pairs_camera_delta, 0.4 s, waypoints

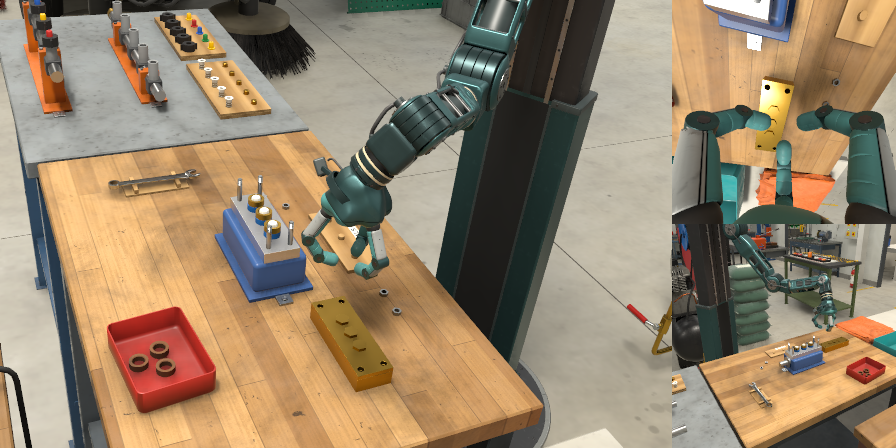R 20 60 1167, -9 82 56, 99 2 13, 33, tips 0 -25 137, 21 12 136, -21 12 137. Base. Camera 807, 9 -83 -55

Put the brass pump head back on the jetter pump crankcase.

position x=+31 y=+63 z=-9 rotation rx=+1.1 ry=-13.8 rz=-9.3 grip=-1 thumb thumb_x=+0 thumb_y=+0 thumb_z=+0 index index_x=+0 index_y=+0 index_z=+0 middle middle_x=+0 middle_y=+0 middle_z=+0 | base forward=+0 left=+0 turn_left=+0.0
